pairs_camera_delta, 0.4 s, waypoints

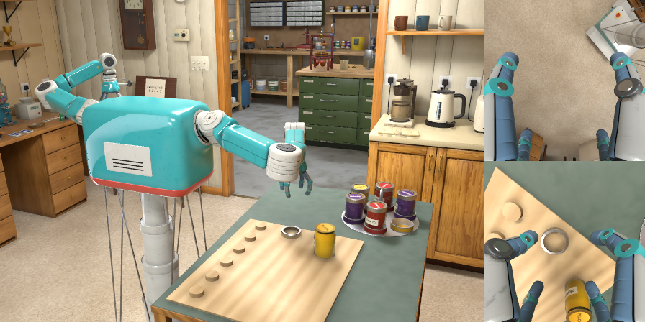R 189 103 1652, 3 95 33, 84 15 -52, 83, tips 0 -48 123, 48 0 123, 0 48 123, -48 0 123. L -593 -243 2129, 3 95 33, 91 11 -40, 126, tips 0 73 123, 73 0 123, 0 -73 123, -73 0 123. Base. Camera 1645, -3 -94 -33

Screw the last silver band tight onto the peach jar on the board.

R: position x=+0 y=+0 z=+0 grip=+1 thumb thumb_x=+0 thumb_y=+0 thumb_z=+0 index index_x=+0 index_y=+0 index_z=+0 middle middle_x=+0 middle_y=+0 middle_z=+0 ring ring_x=+0 ring_y=+0 ring_z=+0 | L: position x=+0 y=+0 z=+1 rotation rx=+0.0 ry=+0.0 rz=+0.1 | base forward=-1 left=+3 turn_left=-5.2
